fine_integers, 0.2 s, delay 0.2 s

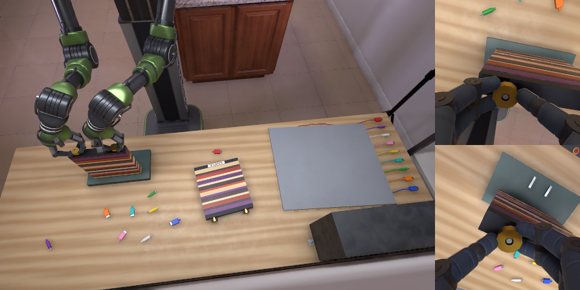R 640 -204 1133, -1 1 -100, -58 82 1, 18, tips 0 -18 144, 12 17 146, -12 17 146. L 634 -64 1133, 0 1 -100, 14 -99 -1, 18, tips 0 18 143, 12 -16 146, -12 -18 146. Base. Camera 1074 296 1923, -47 3 -88, 7 100 0
63972,-20395,113270,9514,-29924,-211,1810,0,-1782,14431,1151,1745,14598,-1152,1731,14603,63359,-6441,113347,-31230,-2198,-9,1761,0,1767,14348,1152,-1612,14583,-1151,-1795,14582,0,0,0

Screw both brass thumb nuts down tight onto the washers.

64001,-20436,113242,416,-31447,-52,335,0,-286,13847,1152,541,14200,-1151,526,14202,63360,-6384,113313,-30635,7106,90,261,0,-430,13345,1152,125,13873,-1151,5,13882,-2,0,1
